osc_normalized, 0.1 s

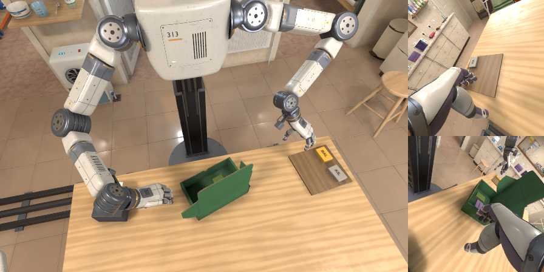R 484 -213 933, 0 0 -100, -31 95 0, 70, tips 15 4 125, 21 90 125, 4 89 126, -12 90 122, -27 92 108. L 348 401 910, 0 -1 -100, -67 -74 0, 80, tips 15 1 124, 21 -94 125, 4 -94 126, -13 -95 122, -27 -96 107. Base. Camera 804 -64 1762, -56 8 -82, 19 98 -4

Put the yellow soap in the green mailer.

[0.002, 0.002, 0.003, 0.000, 0.000, 0.000, -0.46, 0.000, 0.000, 0.000, 0.000, 0.000, 0.000, 0.000, 0.000, 0.000, 0.000, 0.000, 0.000, 0.000, 0.000, 0.000, 0.038, 0.152, -0.014, 0.007, 0.005, 0.183, -0.67, 0.000, 0.000, 0.000, 0.000, 0.000, 0.000, 0.000, 0.000, 0.000, 0.000, 0.000, 0.000, 0.000, 0.000, 0.000, 0.000, 0.000, 0.000]
